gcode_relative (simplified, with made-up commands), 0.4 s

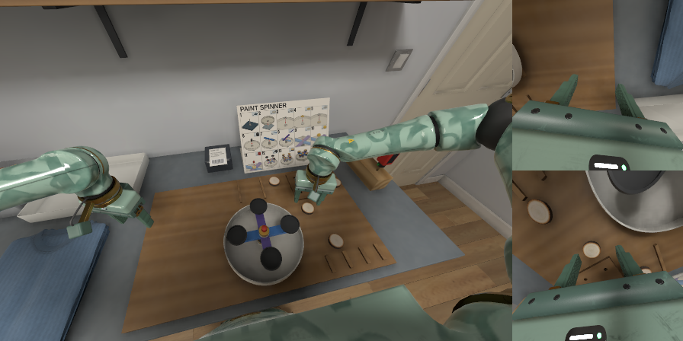R 409 -255 106, -1 1 -100, 34 94 0, 64. L 407 264 168, 0 0 -100, 35 94 0, 70. Base. Head -12 47. Camera 127 -16 604, 67 -14 -73, -20 -98 0

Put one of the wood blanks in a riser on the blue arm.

T1 G91 G1 X7.6 Y-24.4 Z-43.8
